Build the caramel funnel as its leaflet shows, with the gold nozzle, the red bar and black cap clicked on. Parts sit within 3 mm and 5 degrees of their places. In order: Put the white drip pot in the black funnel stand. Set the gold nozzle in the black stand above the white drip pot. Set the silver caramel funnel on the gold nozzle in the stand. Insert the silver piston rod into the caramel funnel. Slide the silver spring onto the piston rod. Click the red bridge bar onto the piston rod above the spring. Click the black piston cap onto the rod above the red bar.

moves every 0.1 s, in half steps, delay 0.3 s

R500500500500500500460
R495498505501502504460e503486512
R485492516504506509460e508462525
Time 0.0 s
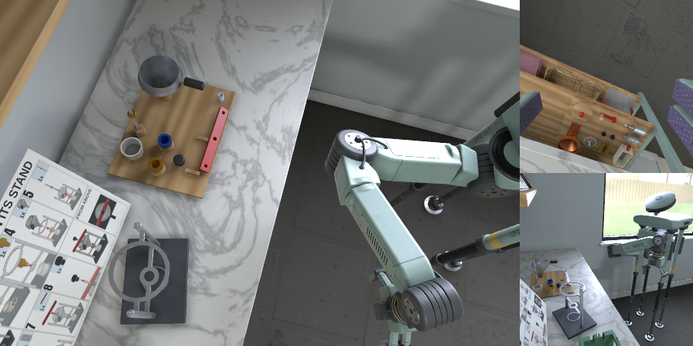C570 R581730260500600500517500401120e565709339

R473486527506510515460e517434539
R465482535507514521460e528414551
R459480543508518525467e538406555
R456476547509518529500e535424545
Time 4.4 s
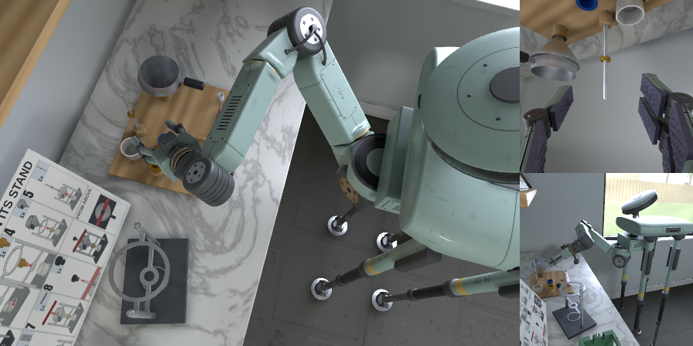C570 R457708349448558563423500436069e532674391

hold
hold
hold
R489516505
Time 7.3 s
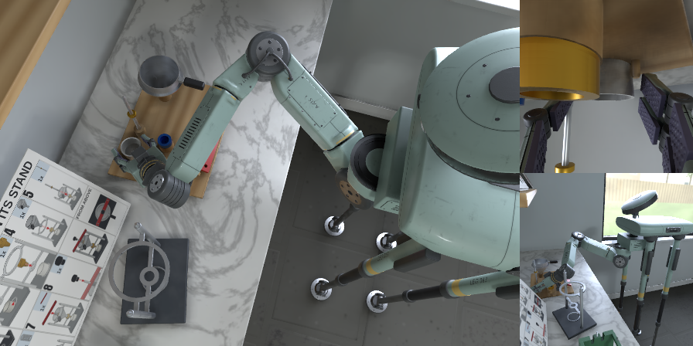C570 R434751360448557564423500437069e518695392

R500500500500500500500
hold
hold
hold
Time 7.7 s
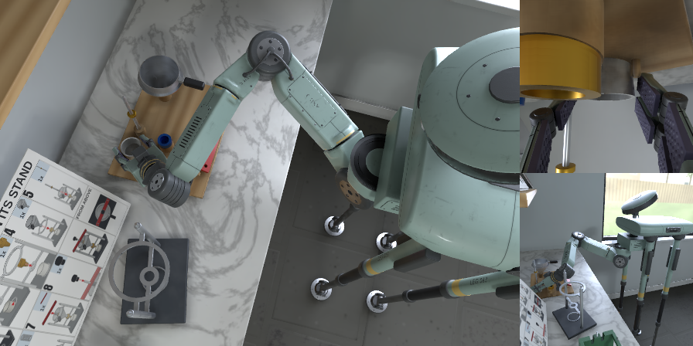C570 R434751360448558563423500436055e518695392

hold
R502502501500500500496
hold
hold
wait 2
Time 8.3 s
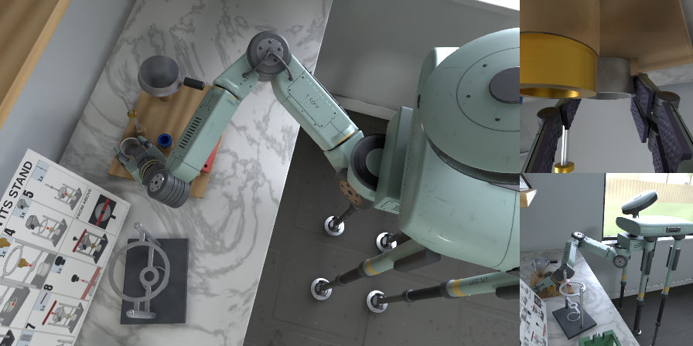C570 R434751360448557563423499437053e518695392

R502482500
R504460499e509486502
R509438496500496498500
R522434489500492498500
R544446475500486498500
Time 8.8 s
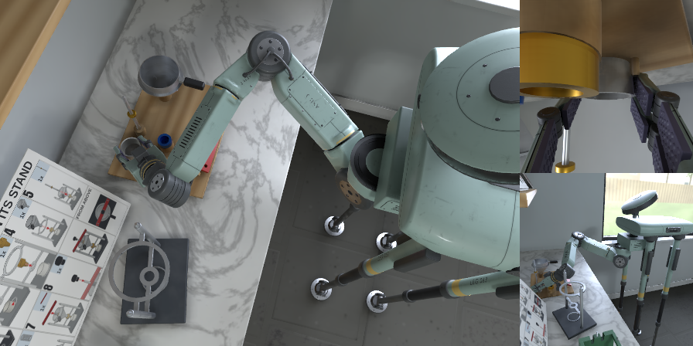C570 R434748360448557563423499436052e519693392

R563460461500480498500
R577474451497474497500e538502532
R583480443497470495500e532526540
R580488436497468497500e521524528
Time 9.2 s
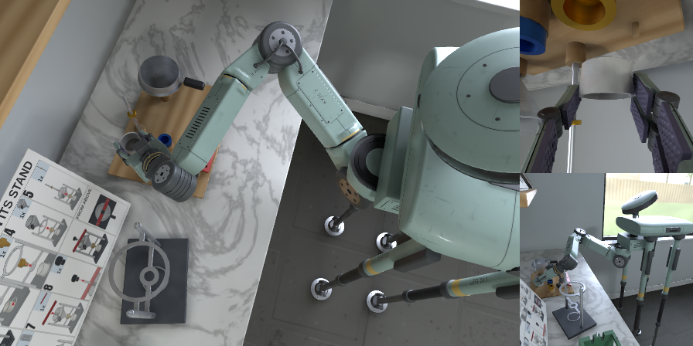C570 R443736355443559557429500429052e526686395

R575494425497468497500e513508513
R562500414498466499500e498502499
R550506406498464499500e480506486
R540512400498466499500
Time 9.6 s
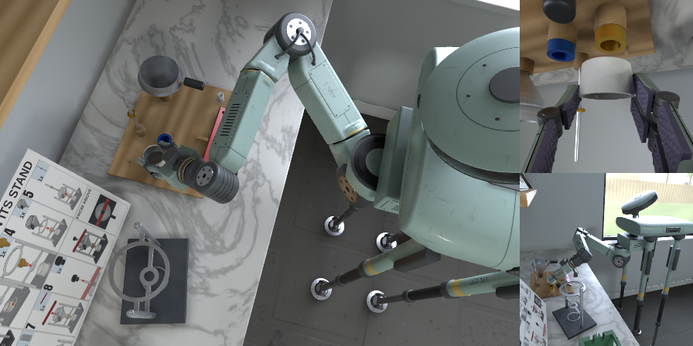C570 R458732344434561544445500416052e531690401

R533518396498466500500
R527520397498466500500
R523522396499464502500
R518524395499464502500e450508454
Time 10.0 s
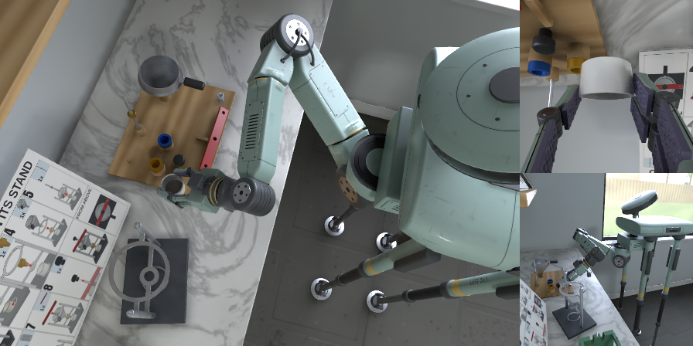C570 R468734324426562526467499406052e525690396

R514526394499464504500e447512451
R510526401499466504500e452514452
R508526410501470504500
R505522427501476504500
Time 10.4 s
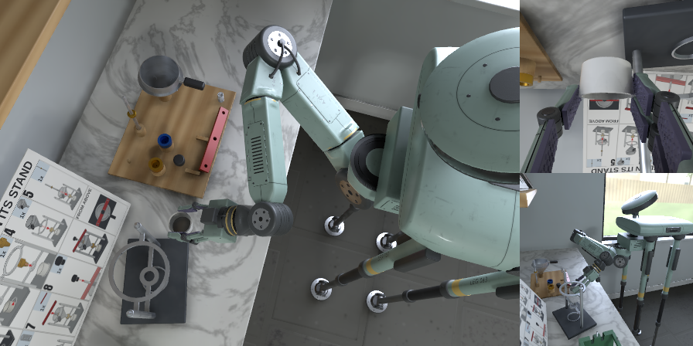C570 R472739302421560506491498400052e515690387

R503516444499482504500
R502510465499488502500
R501506477500492500500
R500502490500496500500
